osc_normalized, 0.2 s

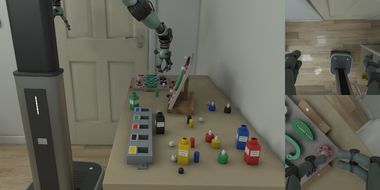R 350 -576 39, 0 0 -100, 81 -59 0, 19, tips 0 -20 135, 12 16 130, -12 16 131. L 579 185 286, 0 0 -100, 0 -100 0, 126, tips 0 75 145, 12 -74 147, -12 -74 147. Base. Camera -1175 -600 420, 94 10 -33, 10 -99 0

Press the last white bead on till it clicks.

[-0.004, 0.003, 0.006, 0.000, 0.000, 0.000, 0.67, 0.000, 0.001, -0.006, 0.000, 0.000, 0.000, 0.000, 0.000, 0.000, -0.004, 0.004, 0.002, 0.000, 0.000, 0.000, -1.00, 0.000, 0.000, 0.000, 0.000, 0.000, 0.000, 0.000, 0.000, 0.000, 0.000, 0.000, 0.000]
